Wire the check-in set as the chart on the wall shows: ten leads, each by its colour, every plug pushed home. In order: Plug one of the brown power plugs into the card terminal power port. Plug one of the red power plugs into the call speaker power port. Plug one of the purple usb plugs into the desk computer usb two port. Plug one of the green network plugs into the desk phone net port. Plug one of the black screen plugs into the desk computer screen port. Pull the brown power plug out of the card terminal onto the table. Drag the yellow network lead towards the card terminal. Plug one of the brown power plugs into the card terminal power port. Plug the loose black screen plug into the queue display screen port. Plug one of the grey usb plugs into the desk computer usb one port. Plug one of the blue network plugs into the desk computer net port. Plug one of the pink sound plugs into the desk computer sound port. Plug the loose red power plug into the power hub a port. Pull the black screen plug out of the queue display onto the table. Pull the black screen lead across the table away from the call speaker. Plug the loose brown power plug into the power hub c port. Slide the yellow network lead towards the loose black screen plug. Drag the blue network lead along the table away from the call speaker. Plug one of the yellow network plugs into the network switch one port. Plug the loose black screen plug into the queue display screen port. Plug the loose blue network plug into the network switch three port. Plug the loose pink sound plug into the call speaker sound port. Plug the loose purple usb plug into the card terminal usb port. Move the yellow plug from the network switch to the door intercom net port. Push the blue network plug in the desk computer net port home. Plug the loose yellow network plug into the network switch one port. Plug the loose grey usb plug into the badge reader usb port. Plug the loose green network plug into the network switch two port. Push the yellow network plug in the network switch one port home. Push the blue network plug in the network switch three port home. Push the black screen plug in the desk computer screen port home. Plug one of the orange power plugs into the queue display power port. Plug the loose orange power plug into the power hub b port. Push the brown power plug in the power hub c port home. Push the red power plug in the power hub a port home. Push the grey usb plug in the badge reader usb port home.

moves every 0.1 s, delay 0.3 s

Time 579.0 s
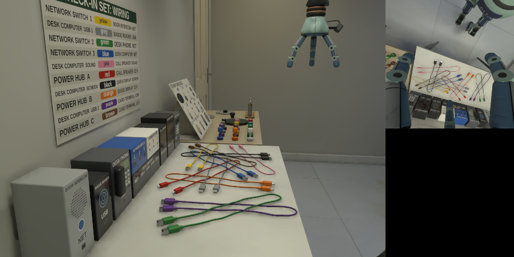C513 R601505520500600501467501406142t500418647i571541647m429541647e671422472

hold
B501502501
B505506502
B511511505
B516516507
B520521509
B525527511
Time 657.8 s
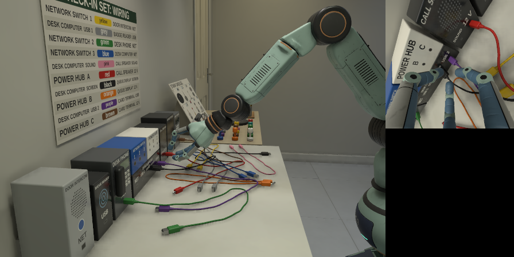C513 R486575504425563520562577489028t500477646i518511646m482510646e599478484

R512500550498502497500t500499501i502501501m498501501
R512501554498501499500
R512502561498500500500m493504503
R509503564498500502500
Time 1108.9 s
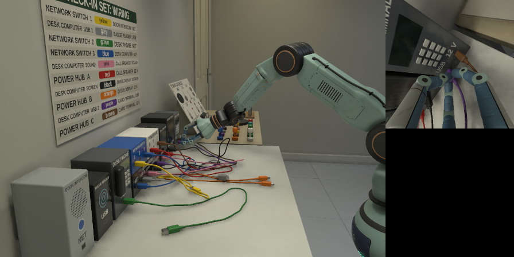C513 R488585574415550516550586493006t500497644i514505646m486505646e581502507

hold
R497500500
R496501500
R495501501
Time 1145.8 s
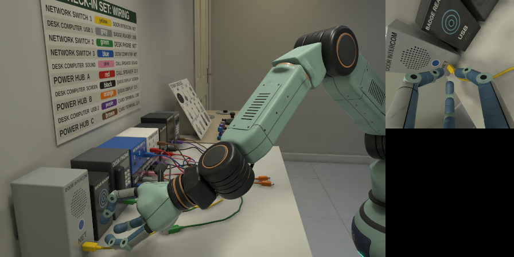C513 R463575384416552517551586490025t500478646i517510646m484510646e573493422

R518493560500500497500
R514496562500500497500
R511499562
R508501561500500498500
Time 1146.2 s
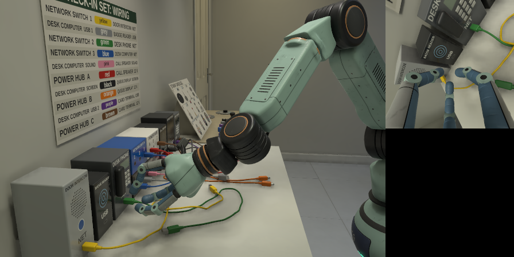C513 R474569406417554516553584489027t500478647i518511646m482510646e583480436

R504503557500500497500
R500505551
R496507542
R493508535500500499500
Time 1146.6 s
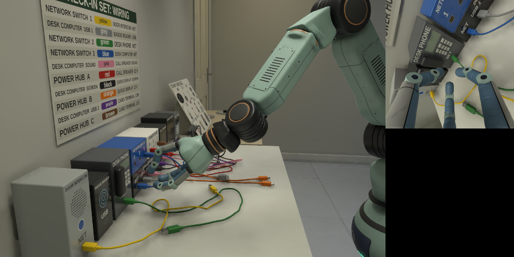C513 R478569432419557515556582489027t500479647i519511646m481510646e589475448

R491508526
R491507519500501499500
R494504510
R498502503
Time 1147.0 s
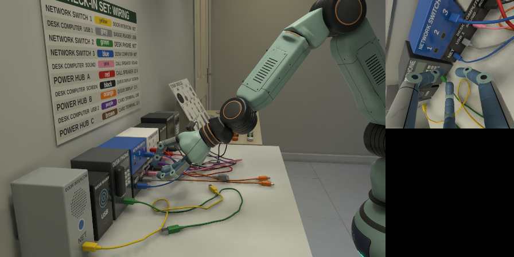C513 R476572450420558515557581489027t500479647i519511646m481510646e587475452

hold
hold
hold
hold
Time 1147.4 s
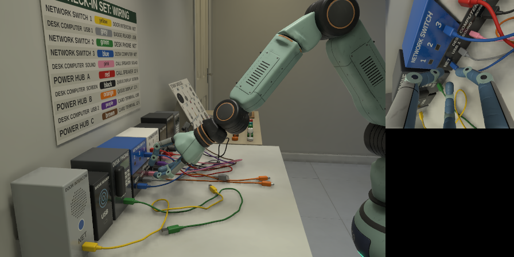C513 R474574454421559515558581489027t500479647i519511646m481510646e586476453

R491513501500499502500
R482526503500499504500
R480527503501500504500
R484520503501500504500
R490512502
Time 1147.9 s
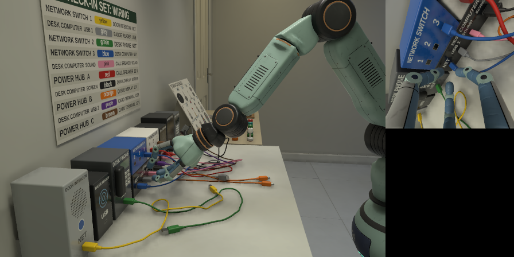C513 R470579454419557515556582490027t500479647i519511646m481510646e580480453

R493507501
R496504501500500501500
R498501501
R499500500
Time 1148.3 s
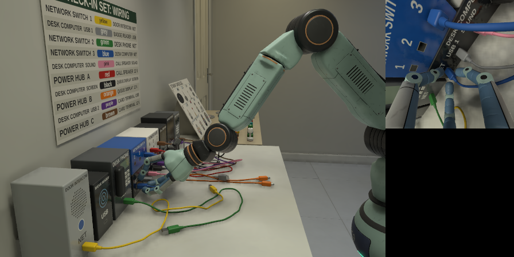C513 R465585455417554515553584490027t500479647i519511646m481510646e573486452

hold
Rt500505500i496498501m504498501
Ri496498500
Rt500506500i495497500m504498500
Rt500506500m505497500
